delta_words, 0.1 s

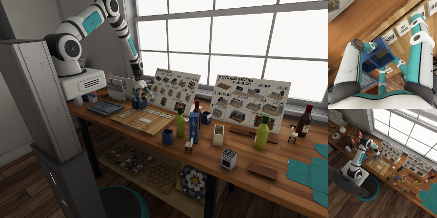R -194 518 1208, 4 99 -15, -58 -10 -81, 49, tips 0 -33 147, 91 -29 145, 19 26 146, -19 26 146, -100 -32 140. Base. Camera 614, -3 45 89, 100 6 0

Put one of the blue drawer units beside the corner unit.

R right 1 down 2 near 1 tipaway 0 close 15t500516494i500500500m502488497r497489497l499499500 B500500500
